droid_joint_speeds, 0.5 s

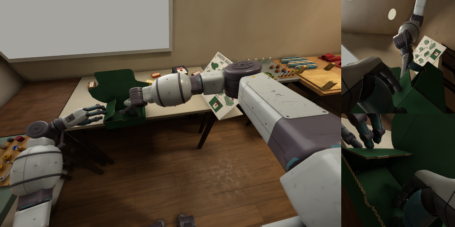R joints 99 20 -103 97 43 -54 66, 698 146 23, 0 0 -100, 87 50 0, 21, tips 20 38 152, 30 78 154, 5 80 154. L joints 26 29 12 95 109 -72 -91, 668 317 93, 55 -58 -60, -7 68 -73, 39, tips 21 -27 153, 29 -84 154, 6 -89 154. Torso joints 503. Base. Head -10 50. Camera 173 -13 618, 63 -11 -77, -17 -98 0

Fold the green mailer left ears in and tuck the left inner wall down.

[0.00, 0.00, 0.00, 0.00, 0.00, 0.00, 0.00, 0.81, 0.000, -0.002, 0.000, 0.000, 0.000, 0.000, 0.000, 0.000, 0.000, 0.36, 0.41, -0.68, 0.23, -0.85, -0.13, 0.63, 0.64, 0.000, 0.000, 0.000, 0.000, -0.003, 0.001, 0.000, 0.000, 0.000, 0.000, 0.000, 0.000, -0.002, 0.00, 0.00]
